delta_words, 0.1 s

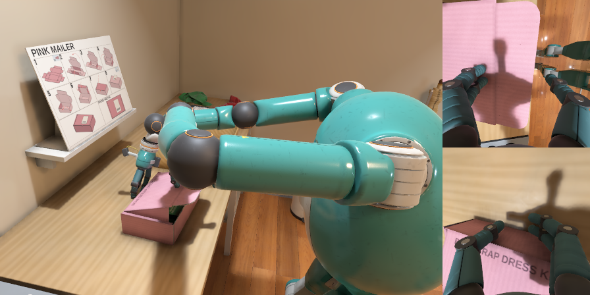R -241 581 822, -24 93 -27, 5 29 95, 40, tips 0 -29 146, 12 28 147, -12 28 147. L -41 487 753, 18 96 20, 96 -14 -23, 100, tips 0 59 145, 12 -58 146, -12 -58 147. Base. Camera 635, 3 44 90, 100 -7 0

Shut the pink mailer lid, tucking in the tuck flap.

R right 6 away 2 tipright 2 open 1t500500500i500500500m500500500 L left 9 down 6 away 3 tipaway 0 close 1t500500500i500500500m500502501 B500500500
